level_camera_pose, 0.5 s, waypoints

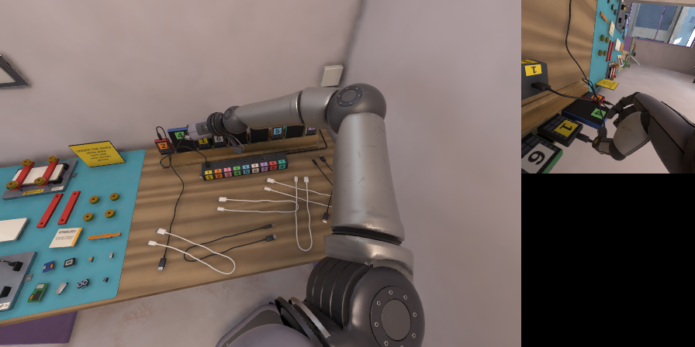R -202 466 526, -29 65 70, -93 -3 -36, 9, tips 15 24 91, 15 55 92, 5 36 62, -8 34 55. Base. Head -35 52. Camera 1483, 0 79 61, 100 0 0
R449617381471565570407497464009t500500500i500500500m500500500r500500500 B500500500 E500500

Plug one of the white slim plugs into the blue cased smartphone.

R442623354492596528406483530009i500499499m499500501 E501500
